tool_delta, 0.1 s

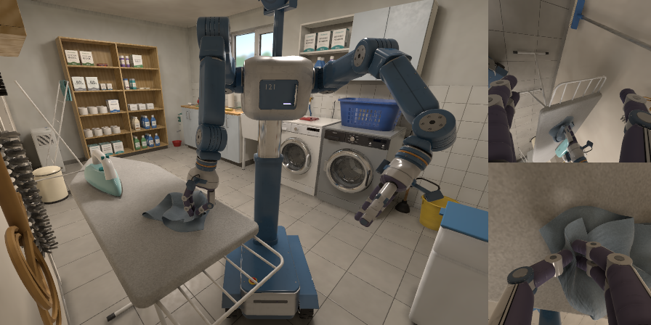R -144 376 594, -23 97 -1, -94 -22 27, 0, tips 0 -5 143, 12 11 148, -12 12 148. L 267 285 421, -58 79 -20, -44 -50 -75, 126, tips 0 75 145, 12 -74 147, -12 -74 147. Camera 1296, 0 34 94, 100 0 0

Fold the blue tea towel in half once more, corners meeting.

R500501503500500500500t500504498i500497499m500496499 L500500500500500500500
